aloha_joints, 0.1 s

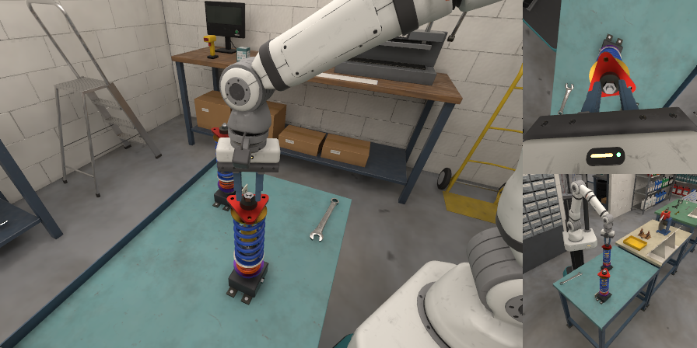R joints -32 12 111 0 57 66, 443 239 315, 1 0 -100, 55 84 0, 28. Torso joints 476. Camera 112 446 652, 66 -47 -59, -56 -82 3
[-0.561, 0.212, 1.941, -0.009, 0.986, 1.148, 0.26, 0.476]

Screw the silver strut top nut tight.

[-0.560, 0.211, 1.943, -0.006, 0.982, 0.662, 0.26, 0.476]
